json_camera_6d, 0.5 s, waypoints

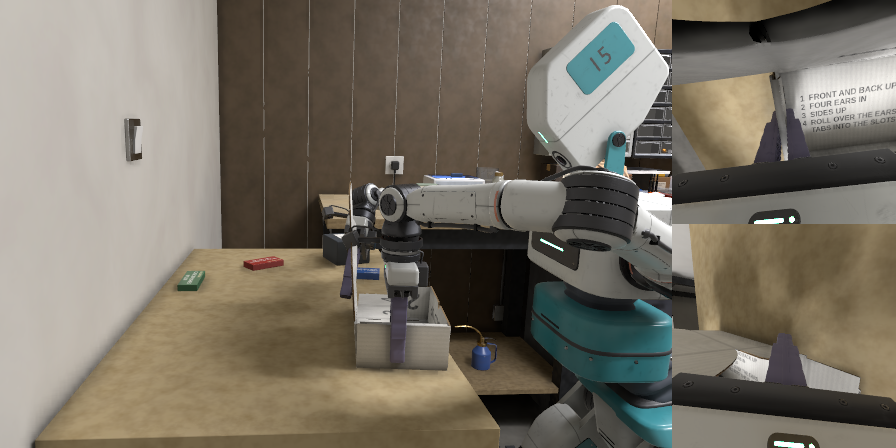R 23 154 1190, -20 85 -48, 10 51 86, 0. L 104 220 901, -2 98 18, 4 -18 98, 9. Base. Camera 404, 2 -98 -18
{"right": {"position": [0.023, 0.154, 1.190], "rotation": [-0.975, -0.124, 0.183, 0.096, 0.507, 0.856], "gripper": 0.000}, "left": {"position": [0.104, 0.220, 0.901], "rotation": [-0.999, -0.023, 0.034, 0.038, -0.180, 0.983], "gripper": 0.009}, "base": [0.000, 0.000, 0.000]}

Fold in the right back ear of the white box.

{"right": {"position": [0.090, 0.161, 1.150], "rotation": [-0.945, -0.264, 0.193, 0.069, 0.416, 0.907], "gripper": 0.000}, "left": {"position": [0.104, 0.221, 0.902], "rotation": [-0.999, -0.024, 0.036, 0.040, -0.179, 0.983], "gripper": 0.000}, "base": [0.000, 0.000, 0.000]}
